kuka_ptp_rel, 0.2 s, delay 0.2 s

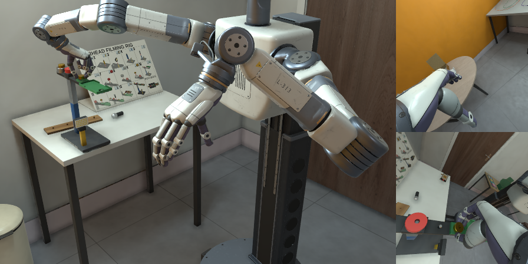R joints 109 14 117 58 28 99 -49, 430 -588 306, -1 -1 -100, -98 22 0, 21, tips 13 26 124, 24 63 126, 6 61 125, -10 40 61, -22 40 55. L joints 68 64 -33 112 70 -99 35, 519 348 433, 0 0 -100, -100 0 0, 96, tips 15 12 123, 21 -106 124, 4 -106 125, -13 -107 122, -28 -104 102. Torso joints 713. Base. Camera 896 992 841, -48 -76 -45, -84 54 0

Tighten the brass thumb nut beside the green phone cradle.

R: PTP_REL {A1 3.22, A2 -6.64, A3 1.57, A4 11.11, A5 -5.89, A6 -16.94, A7 -17.66}
R: GRIP(30.4)
R: SET_thumb({thumb_x 0.0, thumb_y 3.8, thumb_z 0.0})
R: SET_index({index_x 0.8, index_y -1.7, index_z -1.1})
